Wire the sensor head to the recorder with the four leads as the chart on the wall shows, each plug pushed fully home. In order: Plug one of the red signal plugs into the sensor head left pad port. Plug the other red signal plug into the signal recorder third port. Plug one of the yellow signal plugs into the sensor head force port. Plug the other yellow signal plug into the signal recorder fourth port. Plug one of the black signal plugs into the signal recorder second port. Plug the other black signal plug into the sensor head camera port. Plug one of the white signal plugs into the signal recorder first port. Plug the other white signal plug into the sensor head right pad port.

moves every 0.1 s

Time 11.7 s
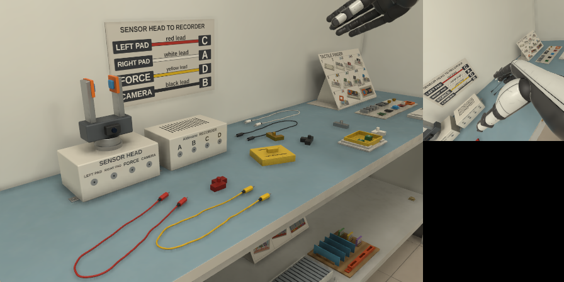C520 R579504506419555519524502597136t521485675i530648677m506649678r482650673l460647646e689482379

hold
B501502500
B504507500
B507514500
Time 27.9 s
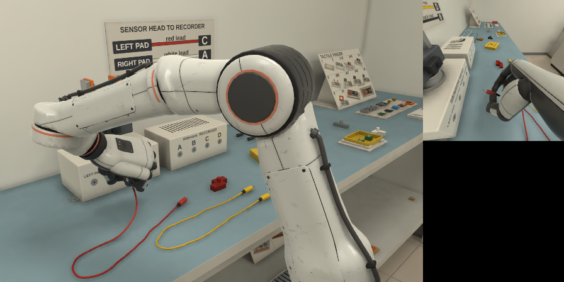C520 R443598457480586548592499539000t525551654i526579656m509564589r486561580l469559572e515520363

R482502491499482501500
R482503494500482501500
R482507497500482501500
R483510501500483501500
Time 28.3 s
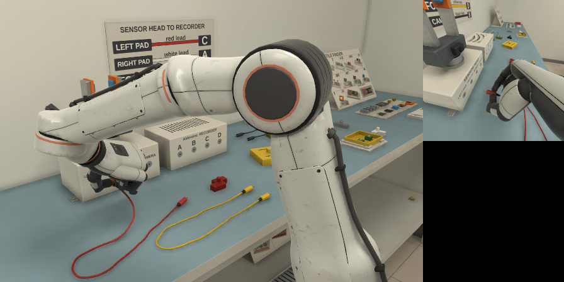C520 R435600454469586541580500560000t524551654i526579657m509564589r486561580l469559572e519518360

R486512506500487501500
R489512509500493501500
R492510509
R495507507
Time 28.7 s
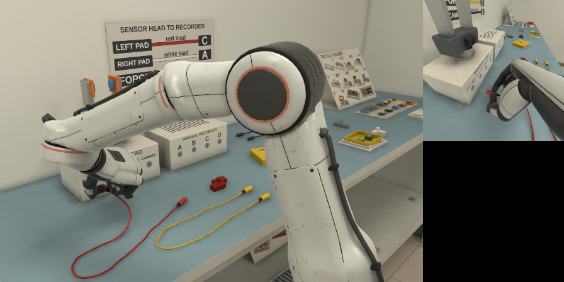C520 R428606458464586537572500570000t524551654i526579657m509564589r486561580l469559572e517519361

R498503504t502507498i501493497
Rt502504499i501495498
R501499500500500500500t502503499i501496498m500500501
Rr499500501l501500501
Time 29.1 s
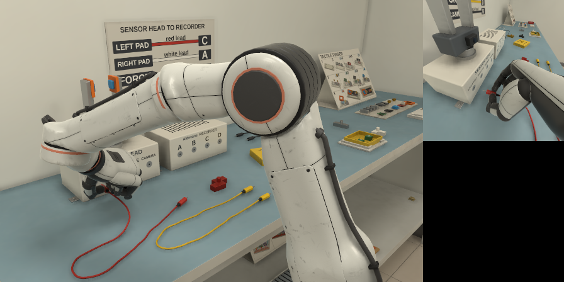C520 R428606458464586537572500570000t525550655i526579657m509564589r486561580l469559572e516520362

Rm500500502
Rr500499501
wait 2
R498501503499501500500
R495502506499502500500
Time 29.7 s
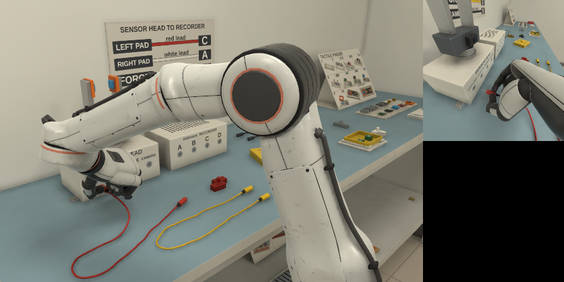C520 R427606459464586537572500569000t525550655i526579657m509564591r486560581l469559573e515520363

R494502507499502499500
R494501507500502499500
R494500508
R494499507l500499501
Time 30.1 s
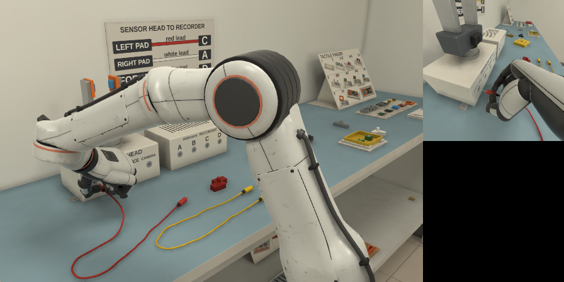C520 R424608462467587537574500567000t525550655i526579657m509564591r486560581l469559573e510522366

R496498505500500501500
R497499504
R498499503
R499499502
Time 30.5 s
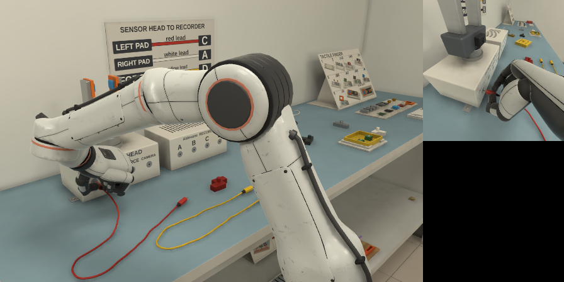C520 R422608464466587537574500567000t525550655i526579657m509564591r486560581l469558574e509523367

R500499501
R499499501
hold
Rt501504498
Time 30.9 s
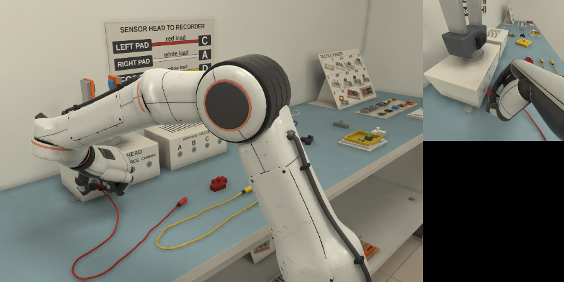C520 R422608465466586537574500567000t525550655i526579657m509564591r486560581l469558574e508524367

Rt501505498i501495498m500500499l501501499
Rt501506497i501494497r499501499
Rt501507497i501493497
Rt501508497i501492496m500500499r500501499
Rt501509496l500500499
Rr500500499
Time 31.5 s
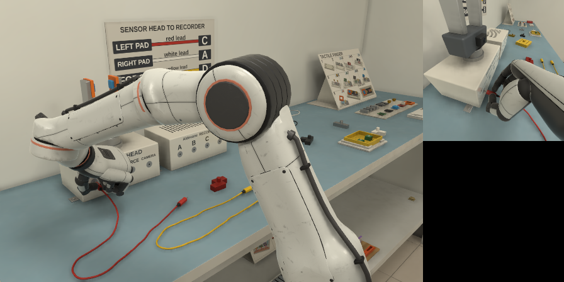C520 R422607465466586537574500567000t525551655i526579657m509564590r486561580l469559573e508524367

Rt502511495i502489494
Rt503518491i504483490m500500501r500500501l501500501
R500499501500501500500t504523487i505478486r500500501
Rr499500500l501500500
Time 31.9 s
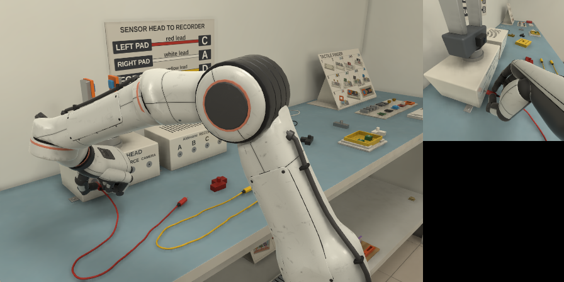C520 R422607465466586537575500566000t525551655i526579657m509564590r486561581l469559573e508524367

R499499502500502500500t504524487m500500499
R498499503500502500500i505477486
R497499503500502500500r500501499
R497499504500503500500
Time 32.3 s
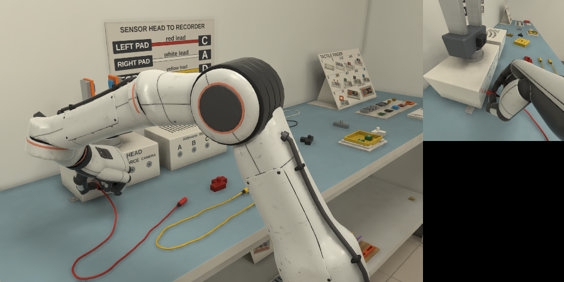C520 R421607466468587538577500564000t525551655i526578657m509564589r485561580l469559572e506525368

R496499505500503500500
R495499507
R494499508
R494499508
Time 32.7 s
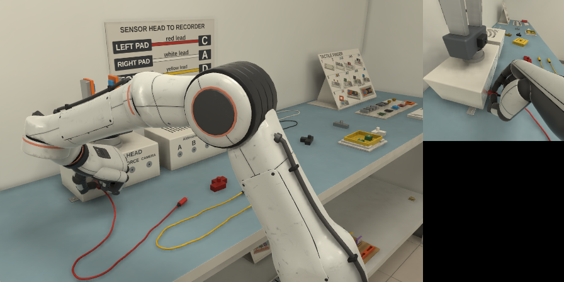C520 R420607467469587539578500562000t522552654i526578657m509564589r485561580l469559572e504526369

R493499509501500500500t505523488i505477485
hold
hold
R496500505
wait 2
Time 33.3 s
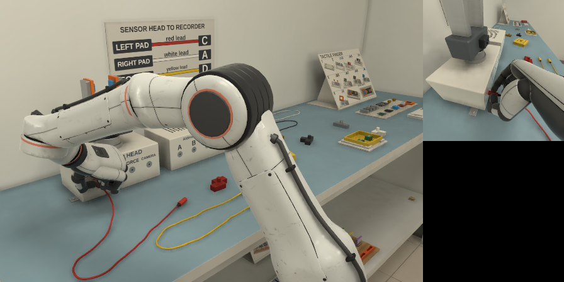C520 R419607468469586539579500562000t521552654i526579658m509564589r485561580l469559572e503527370

R499500502
R502500499
R503500498
R503500498t505521489i504479486r500500499
